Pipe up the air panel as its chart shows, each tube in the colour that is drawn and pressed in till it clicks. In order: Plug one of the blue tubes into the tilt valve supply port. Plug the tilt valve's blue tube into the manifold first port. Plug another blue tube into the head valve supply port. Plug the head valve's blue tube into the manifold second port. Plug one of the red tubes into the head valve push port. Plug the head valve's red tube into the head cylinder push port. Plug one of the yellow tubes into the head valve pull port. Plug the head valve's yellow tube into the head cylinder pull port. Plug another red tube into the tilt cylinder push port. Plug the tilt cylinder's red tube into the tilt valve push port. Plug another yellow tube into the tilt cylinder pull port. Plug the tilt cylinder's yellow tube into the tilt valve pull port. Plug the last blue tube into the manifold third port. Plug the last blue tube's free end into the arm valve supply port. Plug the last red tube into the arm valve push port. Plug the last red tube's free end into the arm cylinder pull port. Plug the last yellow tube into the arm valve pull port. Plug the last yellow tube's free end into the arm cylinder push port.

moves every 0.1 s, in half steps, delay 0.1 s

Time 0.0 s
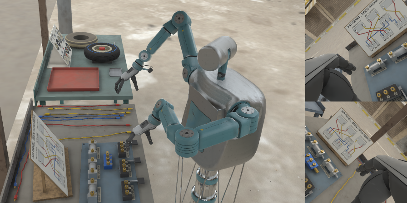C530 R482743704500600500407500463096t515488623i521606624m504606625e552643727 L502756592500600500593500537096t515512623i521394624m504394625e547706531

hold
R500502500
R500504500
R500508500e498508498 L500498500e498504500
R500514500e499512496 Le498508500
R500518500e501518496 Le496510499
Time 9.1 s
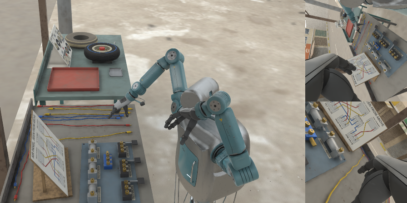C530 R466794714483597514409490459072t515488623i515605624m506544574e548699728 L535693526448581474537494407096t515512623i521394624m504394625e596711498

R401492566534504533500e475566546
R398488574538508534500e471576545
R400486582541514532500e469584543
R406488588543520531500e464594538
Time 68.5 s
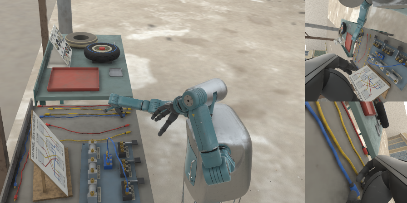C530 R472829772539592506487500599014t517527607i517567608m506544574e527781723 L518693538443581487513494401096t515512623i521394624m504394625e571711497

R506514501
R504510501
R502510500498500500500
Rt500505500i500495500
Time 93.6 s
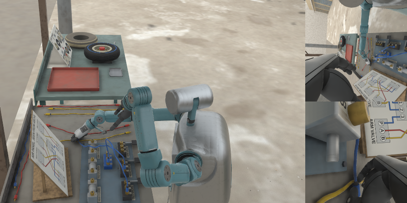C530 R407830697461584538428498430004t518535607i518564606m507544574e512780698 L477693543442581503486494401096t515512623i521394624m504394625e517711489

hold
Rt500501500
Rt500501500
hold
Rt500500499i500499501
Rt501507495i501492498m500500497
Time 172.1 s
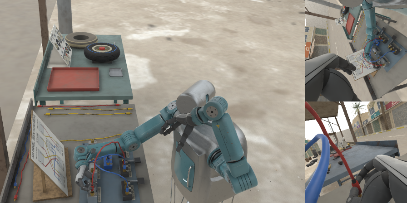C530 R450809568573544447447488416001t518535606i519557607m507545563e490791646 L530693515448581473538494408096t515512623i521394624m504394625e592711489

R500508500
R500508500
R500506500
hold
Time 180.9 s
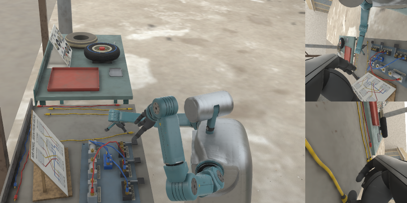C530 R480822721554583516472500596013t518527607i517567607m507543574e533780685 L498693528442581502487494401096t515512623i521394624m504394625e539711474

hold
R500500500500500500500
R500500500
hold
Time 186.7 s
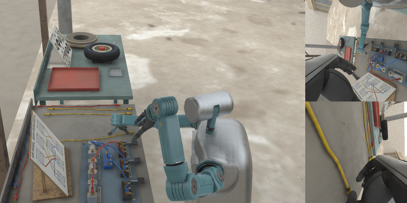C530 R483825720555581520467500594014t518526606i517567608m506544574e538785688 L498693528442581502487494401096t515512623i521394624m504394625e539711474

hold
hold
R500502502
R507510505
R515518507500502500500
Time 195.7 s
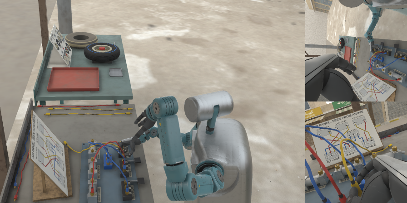C530 R481810636474552419405500530002t518535607i518558608m506545563e582814685 L498693528442581502487494401096t515512623i521394624m504394625e539711474

hold
hold
hold
hold
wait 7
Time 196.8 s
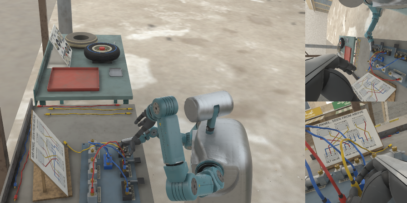C530 R481810636474552419405500530002t518535607i518558608m506545563e582814686 L498693528442581502487494401096t515512623i521394624m504394625e539711474

hold
hold
hold
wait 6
R500504498494500509500
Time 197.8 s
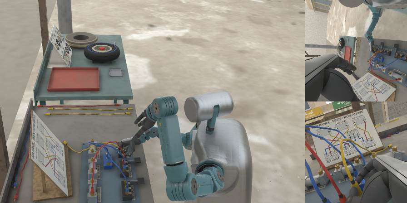C530 R481810636474552419405500530002t518534607i518558608m506545563e582814686 L498693528442581502487494401096t515512623i521394624m504394625e539711474

R502508498491498517500
R502510500488498520500
R502508500488500520500
R500506500
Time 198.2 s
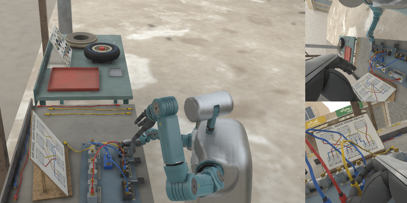C530 R481811636470545416405492529002t518534607i518558608m506545563e586815685 L498693528442581503487494401096t515512623i521394624m504394625e539711474

Rt499508496
hold
hold
hold
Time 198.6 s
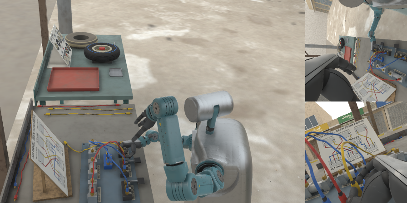C530 R481812636468541414405489530002t518535606i518558608m506545563e588816684 L498693528442581502487494401096t515512623i521394624m504394625e539711474

hold
hold
hold
hold
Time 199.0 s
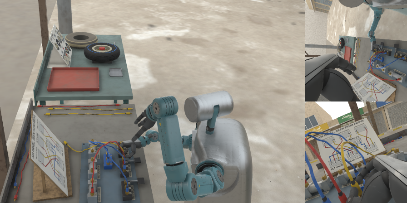C530 R481812636468541414405489530002t518535606i518558608m506545563e588816684 L498693528442581502487494401096t515512623i521394624m504394625e539711474

hold
hold
hold
hold
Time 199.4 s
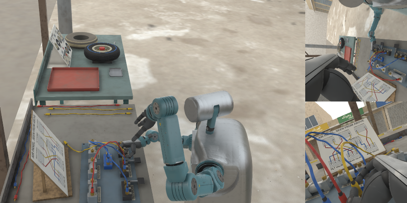C530 R481812636468541414405489530002t517535606i518558608m506545563e588816684 L498693528442581502487494401096t515512623i521394624m504394625e539711474

hold
hold
hold
hold
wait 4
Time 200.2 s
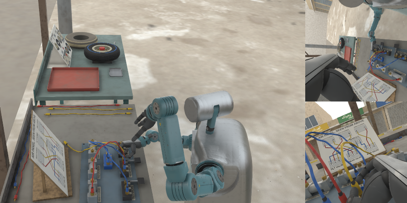C530 R481812636468541414405489530002t517535606i518558608m506545563e588816684 L498693528442581502487494401096t515512623i521394624m504394625e539711474

hold
hold
hold
hold
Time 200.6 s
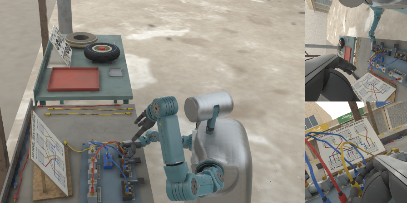C530 R481812636468541414405489530001t517535606i518558608m506545563e588816684 L498693528442581502487494401096t515512623i521394624m504394625e539711474

hold
hold
R500500500498500498500
R500500500497500493500
R500502500497500493500
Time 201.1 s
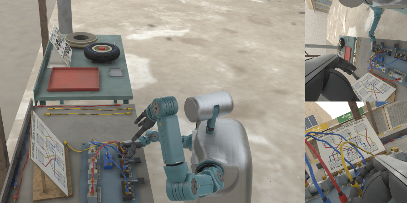C530 R481812636468540414405490530001t517535606i518558608m506545563e588816684 L498693528442581502487494401096t515512623i521394624m504394625e539711474

R500506500499500496500
R500508500i502491495
R500508500
R500508500
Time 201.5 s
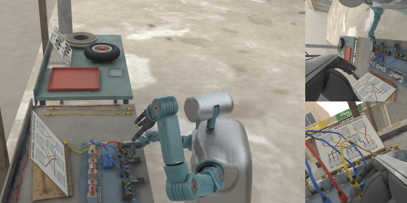C530 R481813636469540414405493530002t518535606i518558608m506545563e587816684 L498693528442581502487494401096t515512623i521394624m504394625e539711474

hold
Rt500510495i502490494
Rt500512494i502488493
Rt500514492i502486491
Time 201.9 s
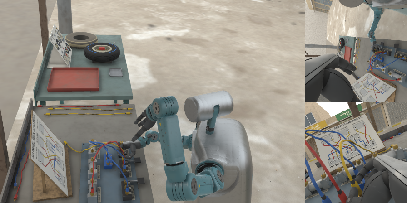C530 R481813636469540414405493530001t518535606i519558608m506545563e587816684 L498693528442581502487494401096t515512623i521394624m504394625e539711474

R500504502t500516491i502485490
R501504504502500502500t501518490i503483489
R501506504501500504500
R502512502501500506500
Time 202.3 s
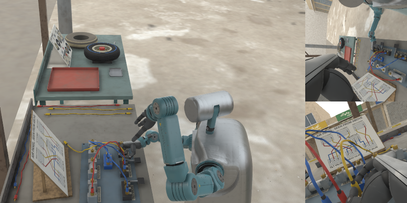C530 R481813636469540414405492530001t518535607i519558608m506545563e588816684 L498693528442581503487494401096t515512623i521394624m504394625e539711474

R504516503503500507500
R504516501503500507500
R504520501505500507500
R504522501505500507500
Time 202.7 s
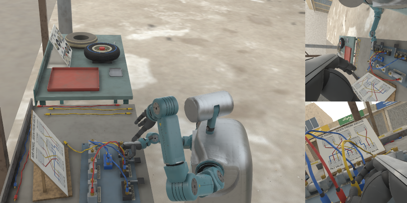C530 R481814636466539415406485530001t519535607i519558608m506545563e590816684 L498693528441581503487494401096t515512623i521394624m504394625e539711474

R504526501503500505500
R502528500
R502526498
R504524499
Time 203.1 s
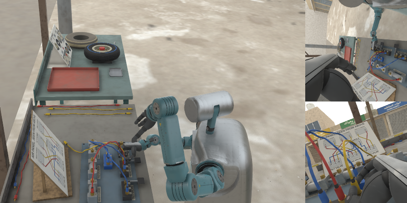C530 R481816636464539415407481531001t521536606i519558608m506545563e591816684 L498693528442581503487494401096t515512623i521394624m504394625e538711474

Rt499517489
hold
hold
R502510498t499509495i502491495
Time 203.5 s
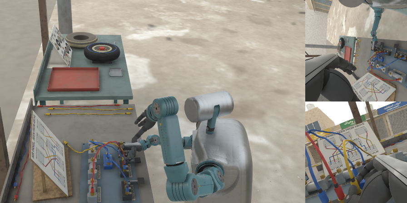C530 R481816636464539415407481531001t522536606i519558608m506545563e591816684 L498693527442581503487494401096t515512623i521394624m504394625e539711474

R500500498t499500500i500499500
R500496498t500499500i500501500
R500496500t499498500i499501500
R503490517t500497501i500502500
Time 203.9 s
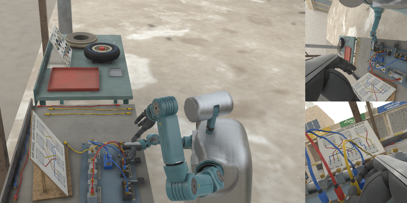C530 R481816637465540415406482530003t521535606i519560608m506545563e590816684 L498693528442581502487494401096t515512623i521394624m504394625e538711474

R504482542504498499500t500497500
R491478568511494496500t498493500i499507500m500499504
R472476582520492494500t497495500m500499506
R451478584529490489500t497496500m500500506
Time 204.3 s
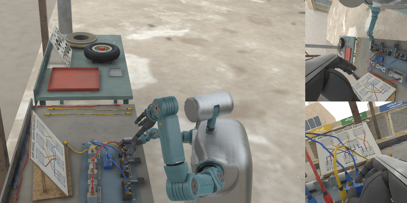C530 R480812647468545417405482527010t520529606i518565608m506544565e589811691 L498693528441581503487494401096t515512623i521394624m504394625e539711474

R438482580537488487500m500500506
R435482581540488485500t499499500m500500506
R443480585539488487500
R452478580537490489500
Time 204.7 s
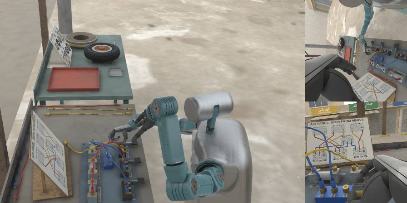C530 R468809665481568429402486514013t518527607i517567608m506544573e573799701 L498693528442581502487494401096t515512623i521394624m504394625e539711474

R458480571532492492500
R466484559526494493500
R475488546522494494500
R484492528
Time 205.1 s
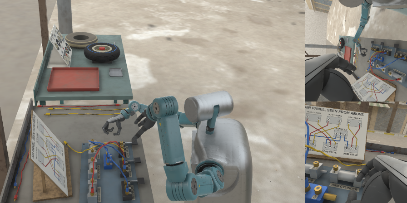C530 R460806680489582444401491505014t518527607i517568608m506544574e560789703 L498693528442581502487494401096t515512623i521394624m504394625e539711474

hold
hold
hold
B502497504
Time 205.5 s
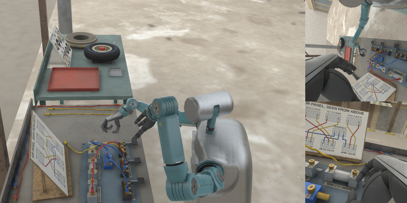C530 R459805682490584447400491504014t518527607i517568608m506544574e557786703 L498693528442581502487494401096t515512623i521394624m504394625e539711474

R500500500502500500500 B509488514
R500502502 B518476529
B527466541
B532459549
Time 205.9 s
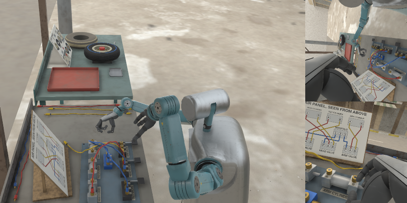C530 R449805680493585448400491498014t518527607i517568608m506544574e548786707 L497693529441581499493494400096t515512623i521394624m504394625e540711477

B534457552
B532460550
B527466543
B520475532
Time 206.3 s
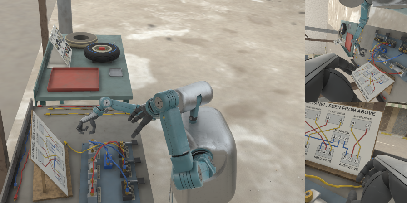C530 R422805675502585447402491482014t518527607i517568608m506544574e517786716 L494693533442581490509494401096t515512623i521394624m504394625e545711488

B510486517
hold
hold
hold
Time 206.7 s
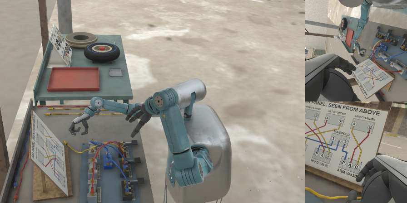C530 R415805673504585447403491478014t518527607i517568608m506544574e504786719 L493693534443581487513494401096t515512623i521394624m504394625e547711493

hold
hold
hold
hold
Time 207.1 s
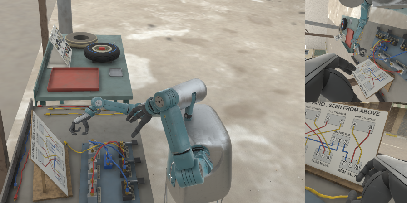C530 R416805673504585447403491478014t518527607i517568608m506544574e505786719 L493693534443581487513494401096t515512623i521394624m504394625e547711492

hold
hold
R483506513508498502500
R466512526520498502500
R451520533530496504500
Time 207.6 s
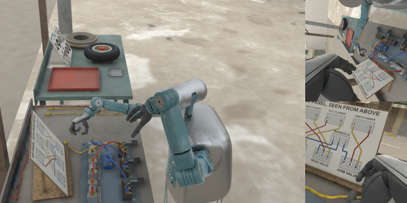C530 R414806674504586449403491477014t518527607i517568608m506544574e504786718 L493693534443581487513494401096t515512623i521394624m504394625e547711492

R443526534536494505500
R443530530540494506500
R449530523543496508500
R457530514541496508500
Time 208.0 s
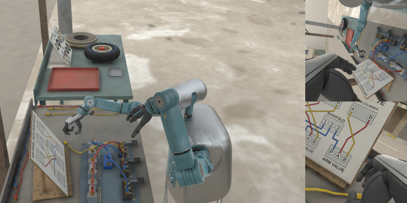C530 R403811682503596471404494472014t518527607i517568608m506544574e494779711 L493693534443581487513494401096t515512623i521394624m504394625e547711492

R464530509537496507500
R471528504533496506500
R477524504529496506500
R485522501522498504500
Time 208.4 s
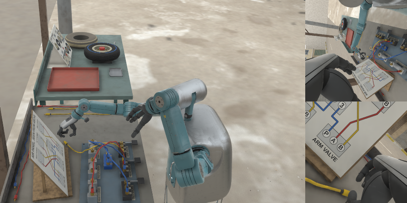C530 R395818685499600498405498467014t518527607i517568608m506544574e488776703 L493693534443581487513494401096t515512623i521394624m504394625e547711492

R492518500516498503500
R496512501510498502500
hold
hold
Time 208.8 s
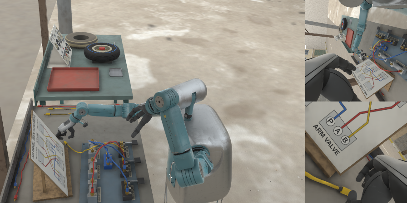C530 R392822686496599511406500466014t518527607i517568608m506544574e487776700 L493693534443581487513494401096t515512623i521394624m504394625e547711492

hold
R502514500498498500500
R504528499498496500500
R504536499498496500500
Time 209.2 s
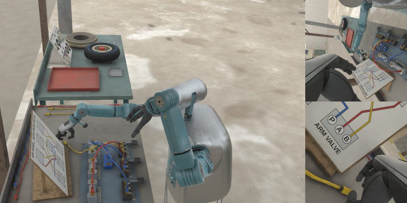C530 R393824686496599510407500464014t518527607i517568608m506544574e487776700 L493693534443581487513494401096t515512623i521394624m504394625e547711492

R502534500498498500500
R502530502498498500500
R500522502
R503512505507502503500
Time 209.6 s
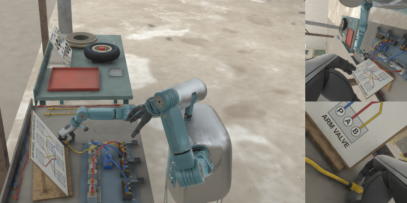C530 R393830686496600509407500463014t518527607i517568608m506544574e488779699 L493693534443581487513494401096t515512623i521394624m504394625e547711492

R507504507515504505500
R508500510521504508500
R508498510523504509500
R508500510525504509500
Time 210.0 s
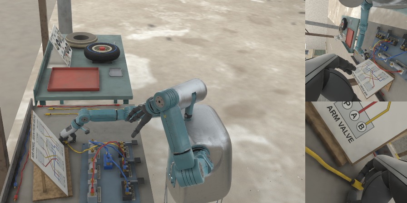C530 R394831688492597521406500465014t518527607i517568608m506544574e490781701 L493693534443581487513494401096t515512623i521394624m504394625e547711492

R508500510527504509500
R509502508529504510500
R509500508527504509500
R505500505517504505500
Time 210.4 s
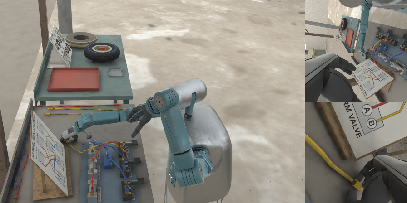C530 R396831691486591540405500468014t518527607i517568608m506544574e492784704 L493693534443581487513494401096t515512623i521394624m504394625e547711492

hold
R500500500
hold
hold
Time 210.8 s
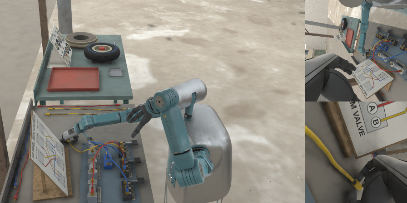C530 R396831691486588545405500469014t518527607i517568608m506544574e493785704 L493693534443581487513494401096t515512623i521394624m504394625e547711492

R496504499498498500500
R492508498498496500500t500503500i500497500
Rt500505500i501495500
R498506500i501495500
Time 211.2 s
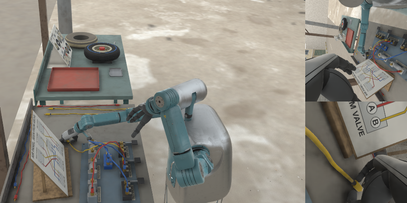C530 R395831691485589544405500467011t518528606i517565608m506544574e493784704 L494693534443581487513494401096t515512623i521394624m504394625e547711492

R500506500498500500500i501495500
Ri500495501
Rt500502500i500496501
Rt500502500i500495500
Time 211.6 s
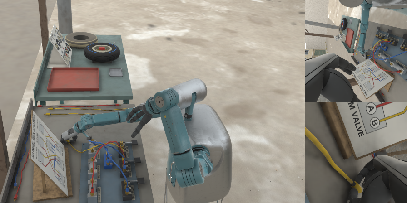C530 R395831691484589543406499467005t517532607i518560608m506544574e493784703 L493693534443581487513494401096t515512623i521394624m504394625e547711492

Rt500501499i500497499
Rt501508495i502492495m500500498
Rt502514492i503487491m500500497
Rt502515492i503486491m500500497
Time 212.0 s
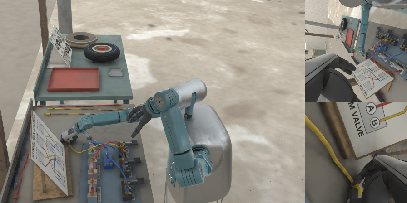C530 R395831691484589543405499467002t518534605i519558607m506544573e493784703 L493693534443581487513494401096t515512623i521394624m504394625e547711492

Rt501515493i503484491m500500497
Rm500500497
Rm500500497
Ri503484490m500500497
